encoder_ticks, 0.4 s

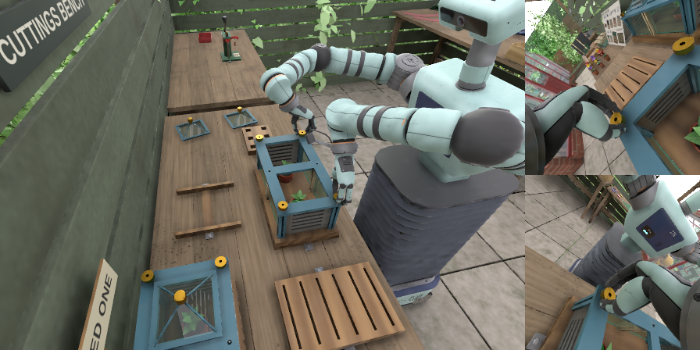R joints 97 50 -73 78 -103 137 16, 481 -151 165, 0 0 -100, -97 23 0, 17, tips 12 24 104, 20 53 106, 6 56 105. L joints 124 46 -104 103 -125 128 -66, 480 150 166, 0 1 -100, -7 -100 -1, 18, tips 14 -24 104, 20 -54 106, 5 -54 105. Torso joints 195. Base. Camera 766 566 690, -14 -71 -69, -98 21 -1
3156,2618,1213,2938,881,3609,2235,17,12,24,104,20,53,106,6,56,105,3456,2572,866,3219,631,3508,1296,18,14,-24,104,20,-54,106,5,-54,105,195,0,0,2048

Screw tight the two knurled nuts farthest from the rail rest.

2896,2701,1561,3119,915,3287,3023,2,15,33,102,19,49,104,6,50,103,3467,2728,867,3458,504,3201,1041,3,12,-32,102,19,-51,104,5,-52,104,195,0,0,2048
